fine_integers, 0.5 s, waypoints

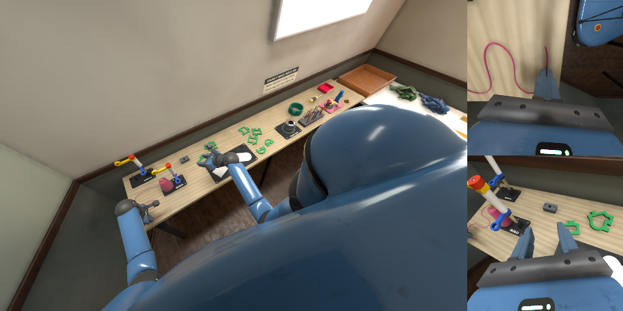R 572 -152 159, 71 41 -57, 50 -87 0, 47. L 486 230 12, 0 0 -100, -98 18 0, 1. Base. Camera 88 -40 895, 47 -31 -83, -56 -83 0
57246,-15224,15860,-25019,-6720,-13041,4725,48649,23042,1200,20089,-24148,6,91,0,0,0

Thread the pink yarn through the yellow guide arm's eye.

57064,-12645,16302,-24084,-15355,-14744,2325,50029,22766,6943,18519,-24902,838,0,-36,39,2
